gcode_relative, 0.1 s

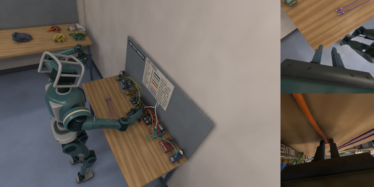R 530 -66 16, -26 65 -71, -93 -37 0, 16. L 311 416 283, 19 -22 -96, -73 -68 1, 27. Base. Camera -44 -936 1344, 44 56 -70, 85 -51 13

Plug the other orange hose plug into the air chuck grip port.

T1 G91 G1 X0.0 Y0.0 Z0.0 A0.0 B0.0 C0.0 S0.0
